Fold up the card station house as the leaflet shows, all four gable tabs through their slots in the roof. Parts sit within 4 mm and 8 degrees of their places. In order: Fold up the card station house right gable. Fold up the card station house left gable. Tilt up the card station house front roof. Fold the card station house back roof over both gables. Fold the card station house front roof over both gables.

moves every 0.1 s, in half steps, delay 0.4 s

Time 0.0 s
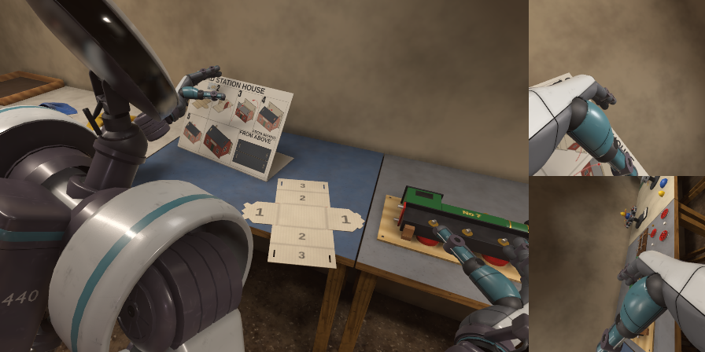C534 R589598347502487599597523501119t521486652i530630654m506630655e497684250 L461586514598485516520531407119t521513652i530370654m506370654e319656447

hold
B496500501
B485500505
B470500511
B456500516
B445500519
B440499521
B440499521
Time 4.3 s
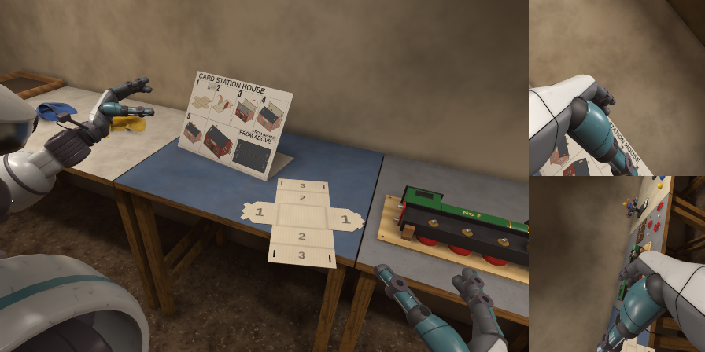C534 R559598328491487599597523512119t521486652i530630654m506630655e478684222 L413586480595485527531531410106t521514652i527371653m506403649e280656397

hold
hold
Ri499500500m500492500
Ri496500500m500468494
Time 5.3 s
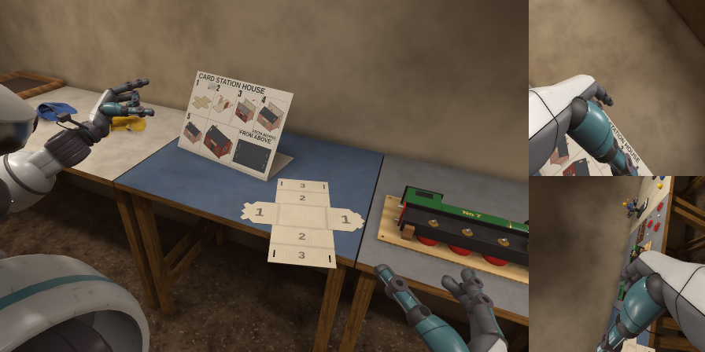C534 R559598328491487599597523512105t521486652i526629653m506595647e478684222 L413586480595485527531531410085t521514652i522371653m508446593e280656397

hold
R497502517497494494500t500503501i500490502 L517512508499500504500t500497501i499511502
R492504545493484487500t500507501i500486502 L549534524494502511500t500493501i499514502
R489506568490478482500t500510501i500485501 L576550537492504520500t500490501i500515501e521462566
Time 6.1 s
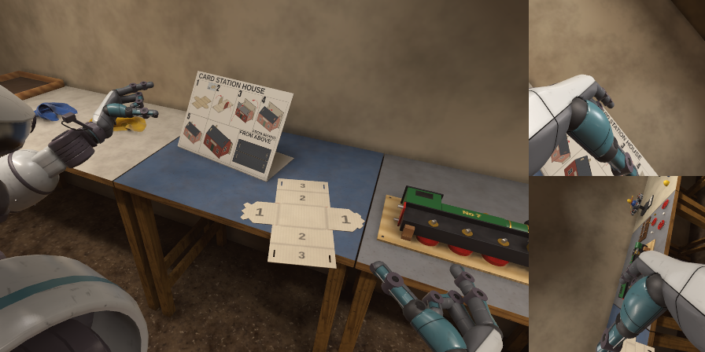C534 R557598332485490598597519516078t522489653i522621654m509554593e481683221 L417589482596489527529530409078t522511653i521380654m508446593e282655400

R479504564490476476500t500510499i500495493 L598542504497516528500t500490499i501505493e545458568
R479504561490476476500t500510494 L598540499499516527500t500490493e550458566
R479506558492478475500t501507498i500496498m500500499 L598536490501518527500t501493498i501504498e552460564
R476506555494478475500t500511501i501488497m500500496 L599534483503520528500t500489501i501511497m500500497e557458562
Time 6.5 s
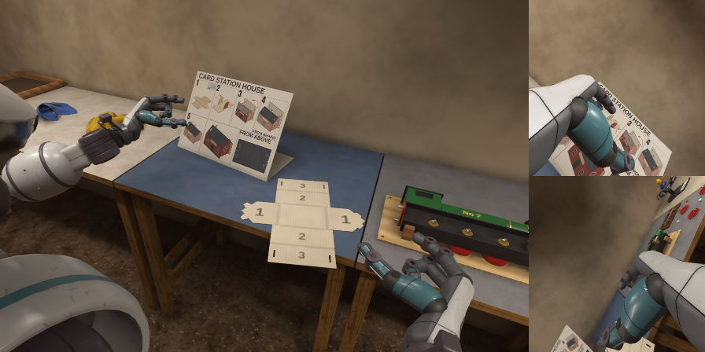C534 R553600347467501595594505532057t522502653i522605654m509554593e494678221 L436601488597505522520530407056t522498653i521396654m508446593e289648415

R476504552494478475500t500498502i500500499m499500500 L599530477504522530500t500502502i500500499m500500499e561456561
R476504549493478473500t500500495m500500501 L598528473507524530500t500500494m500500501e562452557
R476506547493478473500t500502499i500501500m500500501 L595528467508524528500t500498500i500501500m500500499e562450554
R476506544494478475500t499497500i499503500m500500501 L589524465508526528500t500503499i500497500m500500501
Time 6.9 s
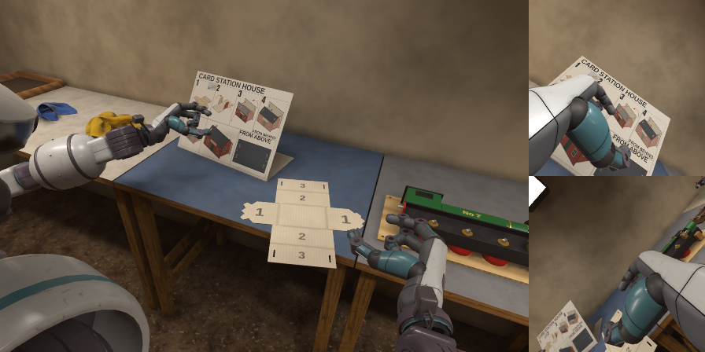C534 R548602360453514587587492548041t522515649i522599648m509554593e508671223 L457610487596524511503531405041t522485649i522401647m508446593e300641429

R477508542496478473500t500499497i500502500 L583522462511526528500t500501497
R479506541496478473500t499498496 L578518462513526527500t498501495
R480508537496480473500t500500496i500501500 L574520460513526527500t499500496
R480508534497480472500t500500498 L568516460513526527500e561434538
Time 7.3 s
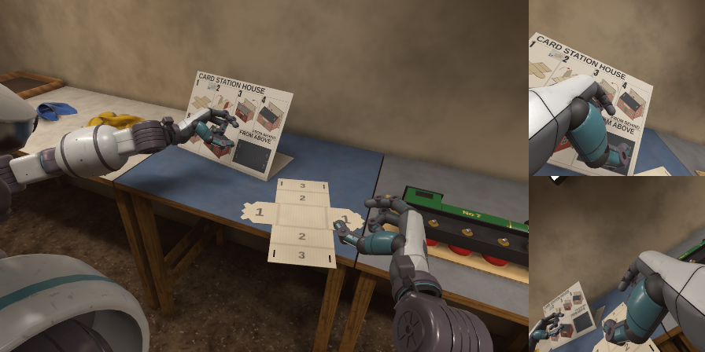C534 R542603370443528578575479563038t522517649i522598646m508554593e520664227 L477617481591542498482535408037t522482648i522403646m508446592e313632440

R480510534497478472500 L564514459514526525500e559430534
R483510531497478472500 L555514462516526524500
R484510530497480472500 L552514462516526524500
R487512527497480475500 L548514463516526524500
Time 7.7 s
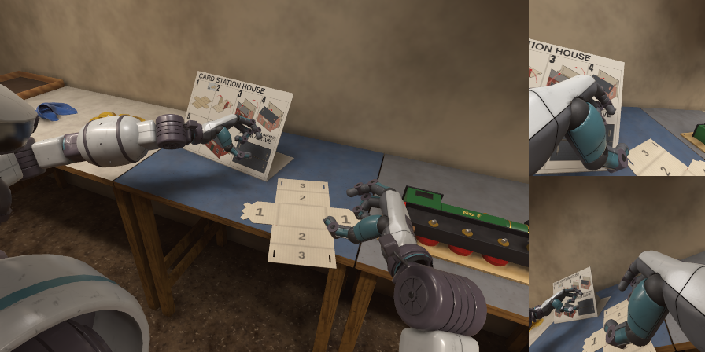C534 R537606379439542567559468574040t521516646i522599646m508554593e530658233 L493623473579560487459536416039t521483646i522401646m508446593e327622449

R489512525499480473500 L542510466517526523500
R490514521499478473500 L537510469517526523500e554436514
R492514520499478473500 L533508470517526523500e554434511
R494514520499480473500 L528506475518526521500e551440508
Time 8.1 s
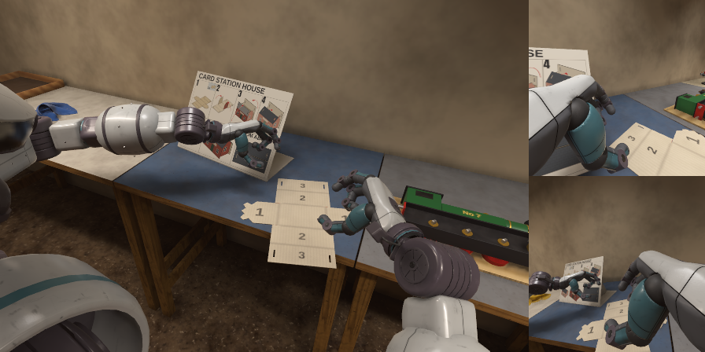C534 R533608385439556556539459583040t522517645i522599646m508554593e539651239 L505627465564574481438536430040t522483645i522401646m508446593e339609455

R497514517500480472500 L525508475518526521500
R500514514501478473500 L521506479518526521500
R501516513500478475500 L517504483518526521500
R506518511500478475500 L514502486518526521500
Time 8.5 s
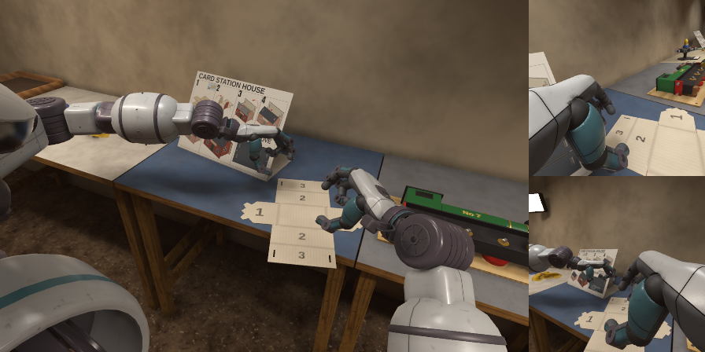C534 R531612390443568546517455588040t522517645i522599646m508554593e545647247 L513630458547586481421532448040t522483645i522401646m508446593e351596458

R508516508501478473500 L511500489518526521500
R511516506501478473500 L507498493518526521500
R514516503501478473500 L504494496520526520500e540464494
R518518501500478475500 L501492501520526520500
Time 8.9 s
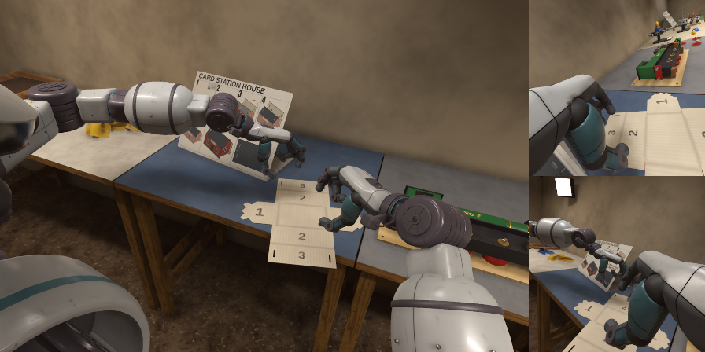C534 R531616393451579538493454588040t522517645i522599646m508554593e549644254 L517632454530594486408524468040t522483645i522401646m508446593e362587459

R523516500501478473500 L499486507518526521500
R525520497503478475500 L496488510518524521500
R528526497503480477500 L494486517518524518500
R525536497501482482500 L494496517517522517500
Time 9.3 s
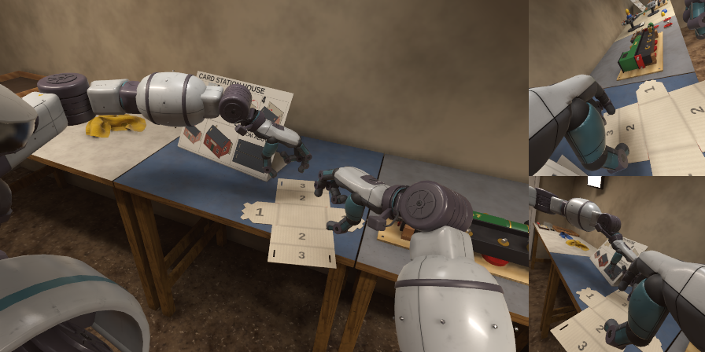C534 R534620394462587531470456585040t522517645i522599646m508554593e552643261 L518632452514599495401513489040t522483645i522401646m508446593e371581458

R523548500500486486500 L496514518513518516500
R517558506500492492500 L499536518508512511500
R513560510500496494500 L503552517506506506500e516514499
R508552508 L504554516
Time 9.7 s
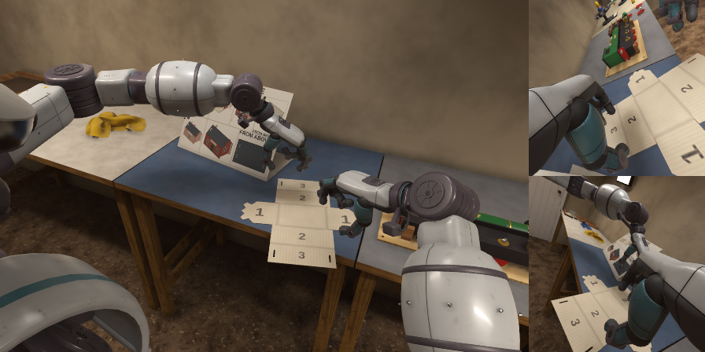C534 R540625393473592528450462577040t522517645i522599646m508554593e553641265 L516629455500600508400499509040t522483645i522401646m508446593e378575457

R506540506 L504544510
R504526504 L503532506500500500500
R500516503 L501520501
R499508501
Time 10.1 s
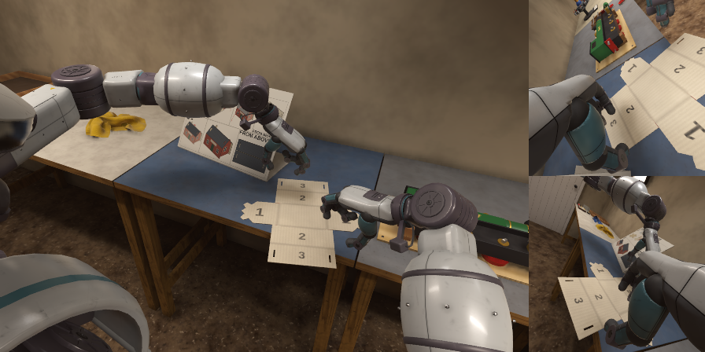C534 R544636394478594527441465573040t522517645i522599646m508554593e552644266 L516635459493599515402490518040t522483645i522401646m508446593e382576456

L500502500
R500500500
hold
hold
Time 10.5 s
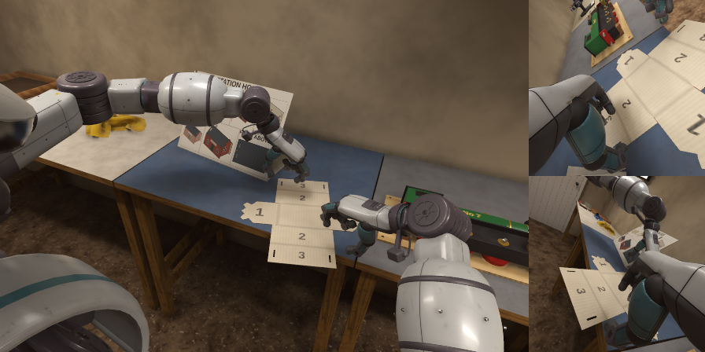C534 R545642395478594527441466573040t522517645i522599646m508554593e550646266 L516643461492598515402489518040t522483645i522401646m508446593e383580456

R496526499
R492550497
R486554497
R482538499
R472522497
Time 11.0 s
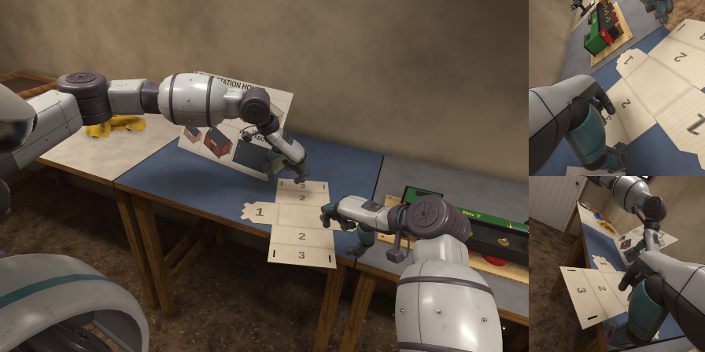C534 R545643395479594527441466573040t522517645i522599646m508554593e550647266 L516643461492598516402490518040t522483645i522401646m508446593e383580456

R463510497
R455502494
R448500493
R446500494
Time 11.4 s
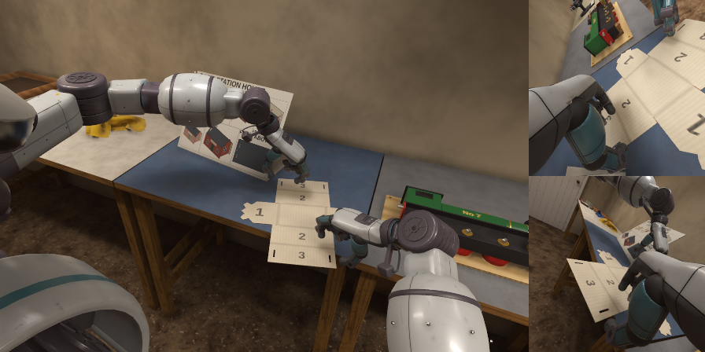C534 R542652395478594527441466573040t522517645i522599646m508554593e547650263 L516643461492598516402490518040t522483645i522401646m508446593e383580456

R445500496
R442500499
R442500501
R443502503
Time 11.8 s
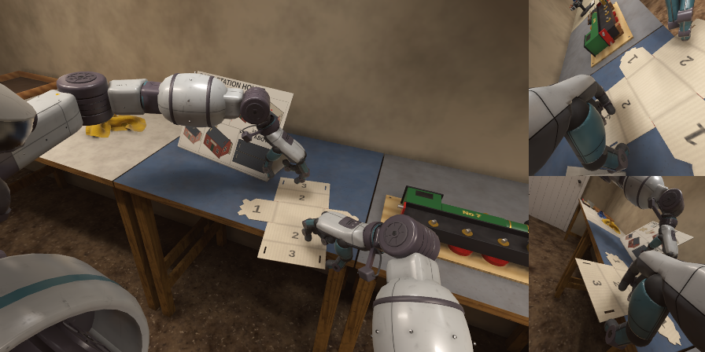C534 R533653394479594527441466573040t522517645i522599646m508554593e546652260 L516643461492598516402490518040t522483645i522401646m508446593e383580456

R448500504
R456500504
R466500506
R482500504
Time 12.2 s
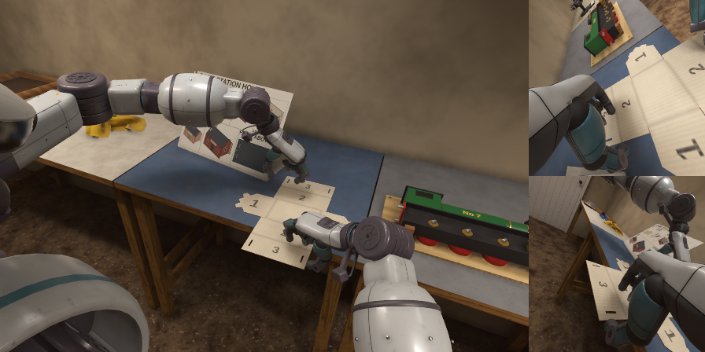C534 R521653393479594527441466573040t522517645i522599646m508554593e544653259 L516643461492598516402490518040t522483645i522401646m508446593e383580456

hold
hold
R516482496
R534466497
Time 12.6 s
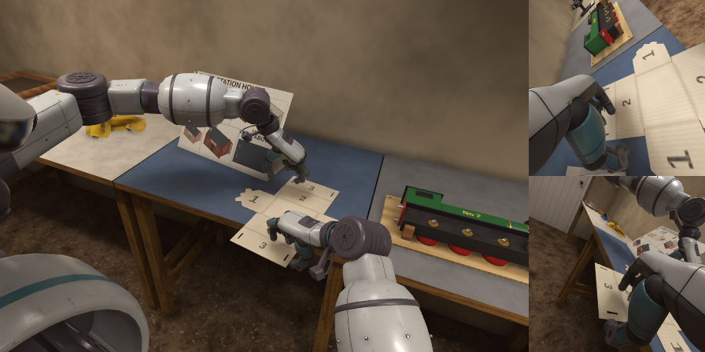C534 R511653394479594527441466573040t522517645i522599646m508554593e543655260 L516643461492598516402490518040t522483645i522401646m508446593e383580456

R552466510499502499500
R566476527496506499500
R576484540494508497500
R582486545494508494500
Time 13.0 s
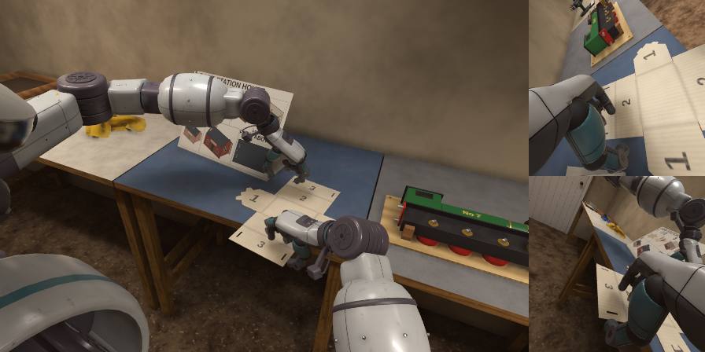C534 R512652394479594527441466573040t522517645i522599646m508554593e544655260 L516643461492598516402490518040t522483645i522401646m508446593e383580456

R585488545494508494500
R586488547496508496500
R583488547496508496500
R581488544494508494500
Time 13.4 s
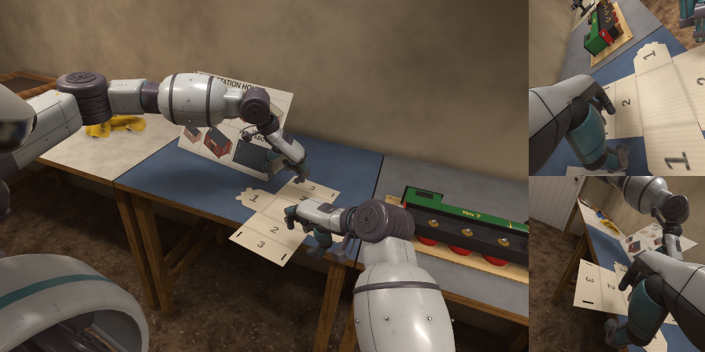C534 R525646399480595525443468576040t522517645i522599646m508554593e548651267 L516643461492598516402490518040t522483645i522401646m508446593e383580456

R565490537496508496500
R545494525499506496500
R523498511
R508498503
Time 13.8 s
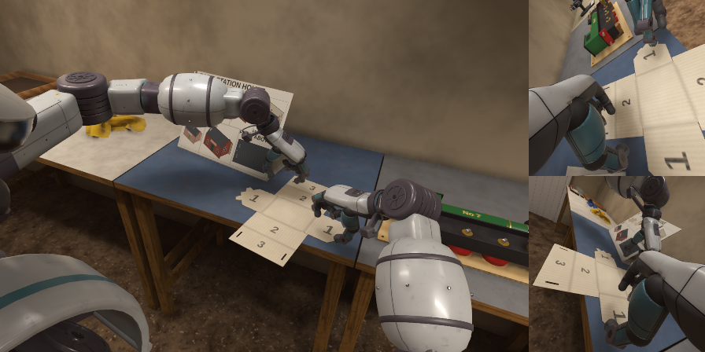C534 R543644409484596522447473580040t522517645i522599646m508554593e552647279 L516643461492598516402490518040t522483645i522401646m508446593e383580456

hold
hold
R497526503 L508518497500504500500
R497548506 L516534493500506500500
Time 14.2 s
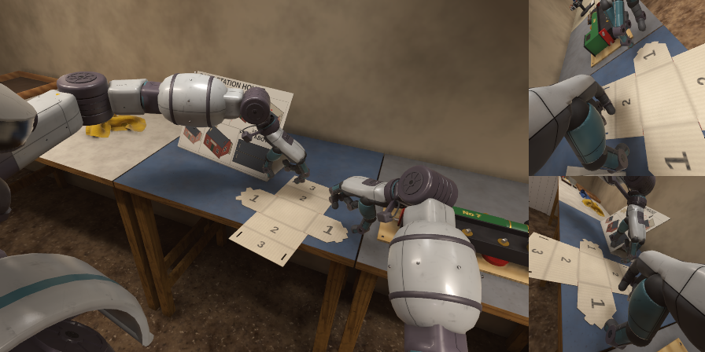C534 R553643414487597521449475582040t522517645i522599646m508554593e553644286 L516643461492598516402490518040t522483645i522401646m508446593e383580456

R497548506 L514540494
R499530504 L507530499500502500500e507510499
R497518503 L500522500
R497512503 L500516500
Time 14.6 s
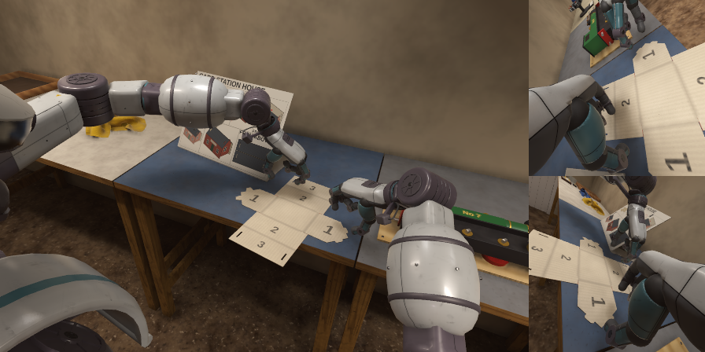C534 R553646415487597521449475582040t522517645i522599646m508554593e553645285 L517645460493598516402490520040t522483645i522401646m508446593e384581456

R499508501 L500514500
R499510501 L501510501
Li499500501
L499508501
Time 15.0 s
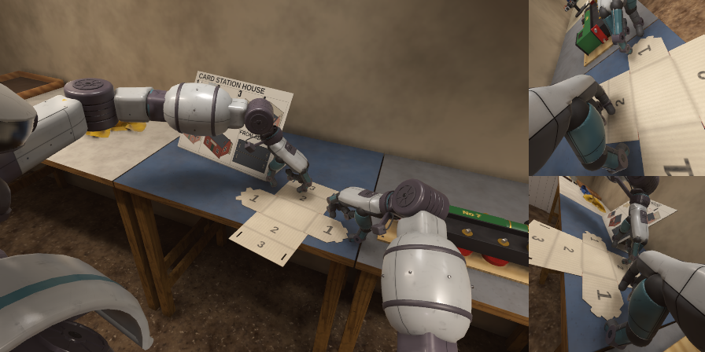C534 R553652415487597521449475582040t522517645i522599646m508554593e551648285 L519651460493598516403490521040t522483645i522401646m508446593e386584456

Li499499501
Rt501499500
R499508504
R497504508 L500512503
R493502513t502499501 L500516503
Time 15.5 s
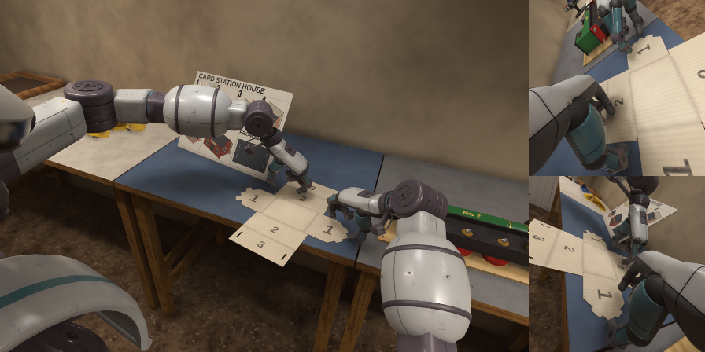C534 R553652415488597521449476583039t521517645i522599646m508554593e551648285 L519652460494599516403490521039t522483645i522402646m508446593e386585456

R493502516 Li499498501
R494502514
R496496510
R496488507 Li499497502
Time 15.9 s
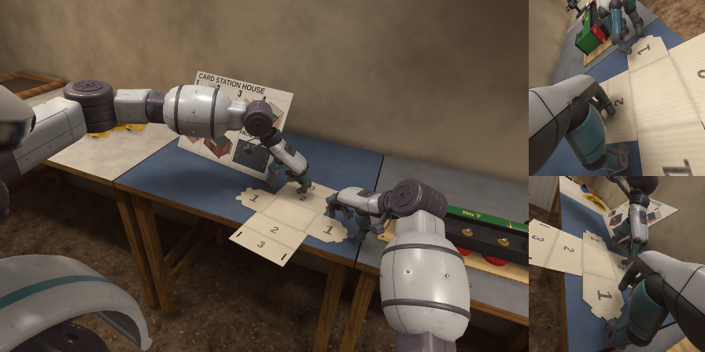C534 R552652416488597521449476582040t522517645i522599646m508554593e551648285 L519652460494599516403491521039t521483645i522402646m508446593e386586456

R496474507t500502499 Li499496502
R493462507t500503499
R489450511t499504499 Li499495501
R482446516t499505498 Li499494501
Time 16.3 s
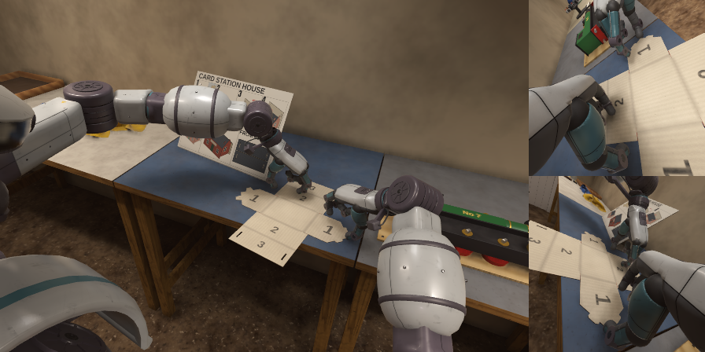C534 R551651418488597521449476583042t523514646i522599646m508554593e551648287 L519652460495599516403491521039t521483645i522403646m508446593e386586456

R472442523 L499516501
R469446523t499506498 Li499494501
R486468506499498501500t499506498
R511500486499496501500 Li499494501
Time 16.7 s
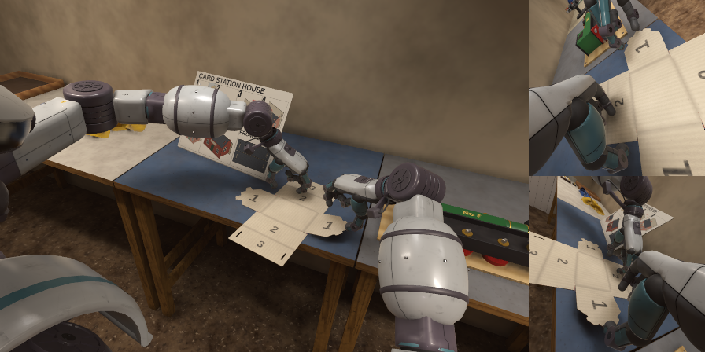C534 R549643419488597521449476582043t523514646i522599646m508554593e552646290 L519652460495599516403491521039t521483645i522403646m508446593e386586456

R531540475500488500500t500501500 Li499494501
R537570475499478499500t500498501
R533576482496476499500t500497501 Li499494501
R523564489496482499500
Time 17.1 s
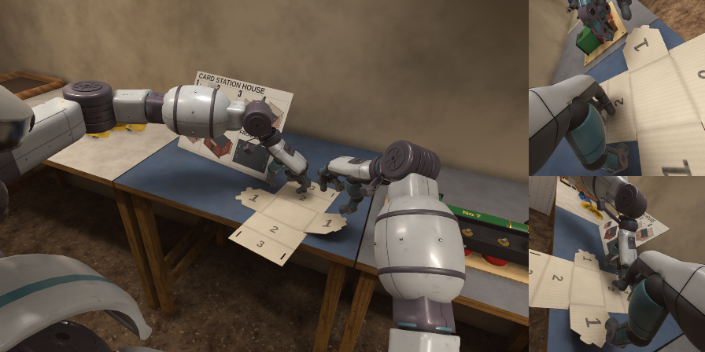C534 R545633421488597520448477582037t522519644i522599646m508554593e554642295 L519652460495599516403492521039t522483645i522401646m508446593e385586456

R511538494497490500500 Li499493501
R504514499
R503502500499500499500
hold
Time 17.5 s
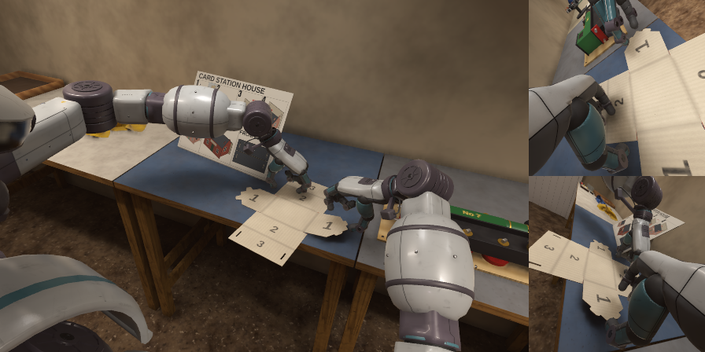C534 R552646416486598517437478575039t522518645i522599646m508554593e553644292 L519652460495599516403491521039t522483645i522402646m508446593e385586456

R499502504 Li499492502
R484510513
R470516521
R475514517 Li499492501
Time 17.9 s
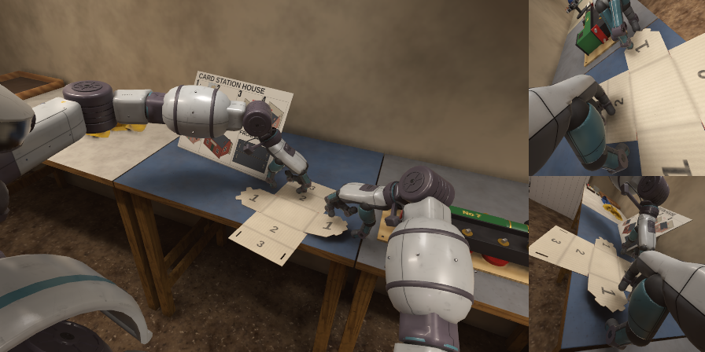C534 R553649415486598516435479573039t522517645i522599646m508554593e552645292 L519652460495599516403491521039t522483645i522402646m508446593e385586456

R490502510
R483472511500494500500 Li499492501
R466446520500488500500e510478538
R452436528500484500500 Li499491501
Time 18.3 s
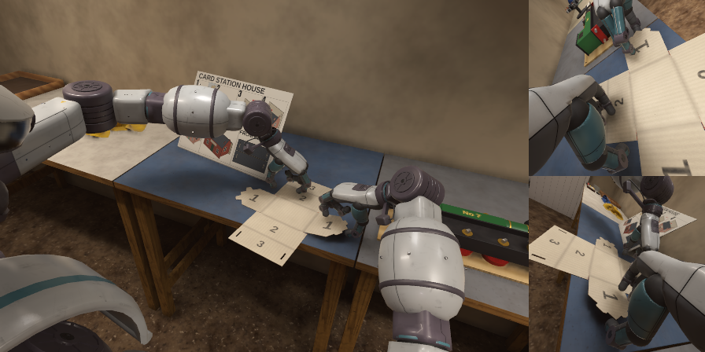C534 R548651417486598515435479573039t522517645i522599646m508554593e552646293 L519652460495599516403491521039t522483645i522401646m508446593e385586456

R445442530500484500500
R438452531499484501500
R431466533499482501500
R425480535501482501500
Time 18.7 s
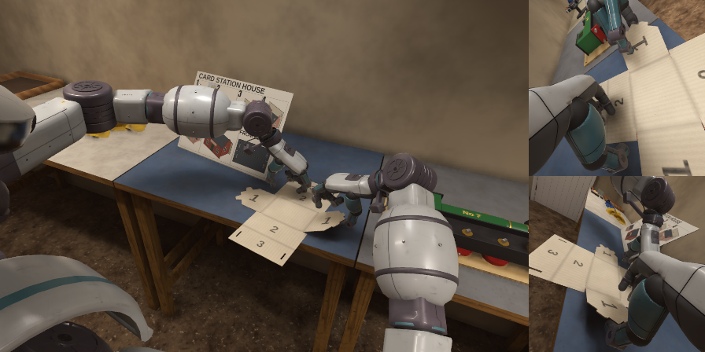C534 R543644420486598515431480569039t522517645i522599646m508554593e552644298 L519652460495599516403491521039t522483645i522402646m508446593e385586456

R424496537501482501500 Li499491502
R429512537499482501500t501500501
R438528534499482501500
R453540527500486500500
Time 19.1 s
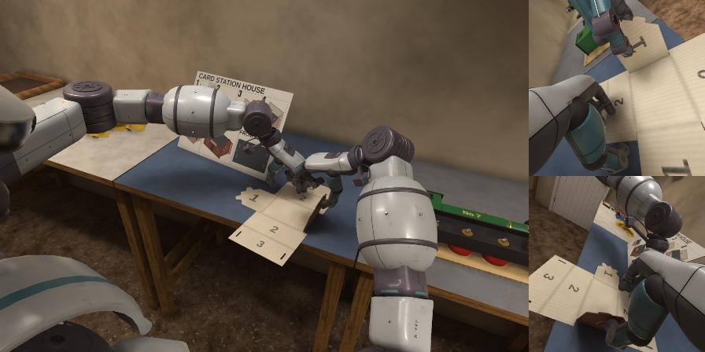C534 R529634426484598513423480560040t522517645i522599646m508554593e552641310 L519652460495599516403491521039t522483645i522401646m508446593e385586456

R469548520500490500500
R480548514 Li499491501
R486544511
R490536510t500500499
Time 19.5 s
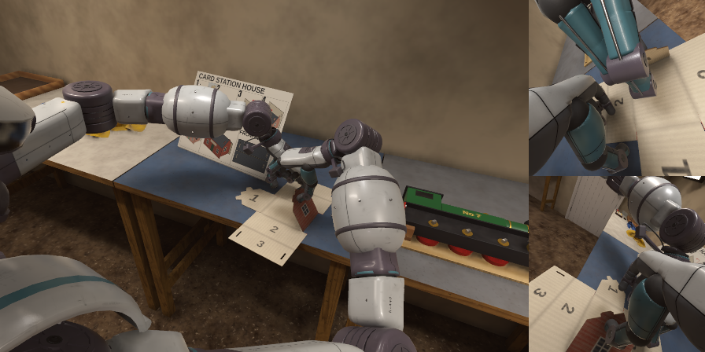C534 R514637433482598511415479549040t522516646i522599646m508554593e547643321 L519652460495599516403491521039t522483645i522401646m508446593e385586456

R493526507 Li499490501
R496518504
R499512504
R500508503
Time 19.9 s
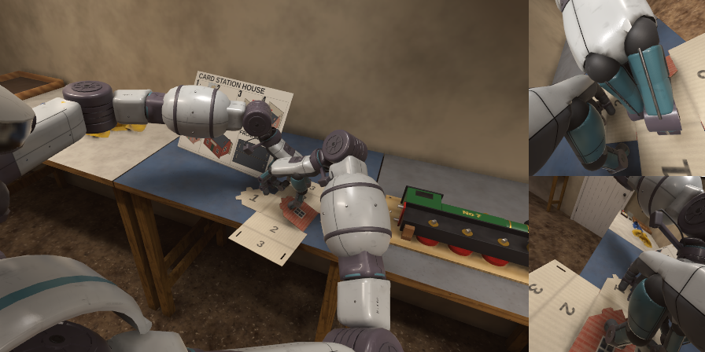C534 R509646436482598510414480547040t522517646i522599646m508554593e544648323 L519652460495599516403491521039t522483645i522401646m508446593e385586456

Rt500501500
hold
hold
hold
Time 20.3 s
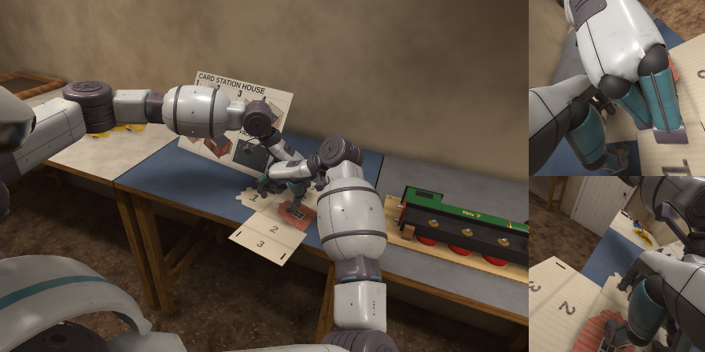C534 R508649437482598510414479547040t522517645i522599646m508554593e543649323 L519652460495599516403491521040t522483645i522401646m508446593e385586456

R503502503t500499500
R504504504
hold
hold
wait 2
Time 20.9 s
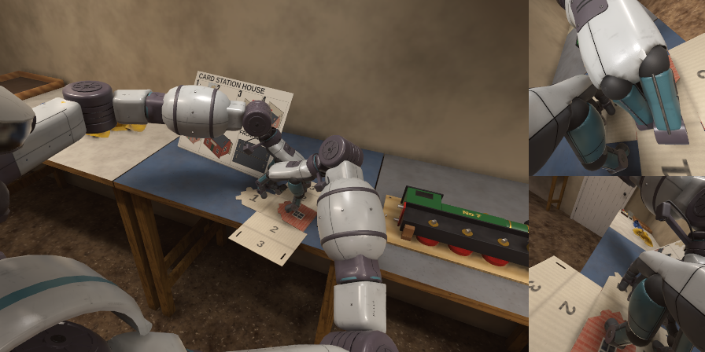C534 R508649437482598510414479547039t522518645i522599646m508554593e543649323 L519652460495599516403491521040t522483645i522401646m508446593e385586456

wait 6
Li499490501
hold
Rt499500501
hold
hold
hold
hold
hold
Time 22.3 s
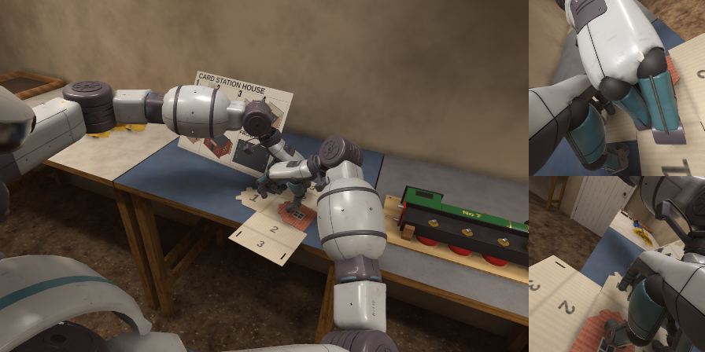C534 R508649437482598510414479547040t522517645i522599646m508554593e542649323 L519652460495599516403491521040t522483645i522401646m508446593e385586456

hold
Rt500500499
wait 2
R506496500
R521462487
R541426476500504500500
R554422469497514497500e537454477
R561440467493520493500
R561464467489524486500
